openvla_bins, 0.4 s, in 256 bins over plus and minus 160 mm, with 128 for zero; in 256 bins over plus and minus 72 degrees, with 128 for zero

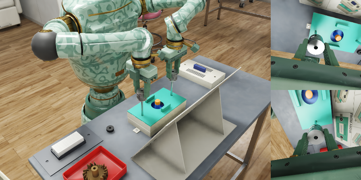R 25 7 946, 3 81 59, 71 39 -59, 39. L 155 -71 1049, 3 82 57, -71 42 -56, 39. Base. Camera 1536, -3 -81 -58

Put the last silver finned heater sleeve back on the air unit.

128 135 133 128 128 128 67 128 134 133 128 128 128 67 128 128 128
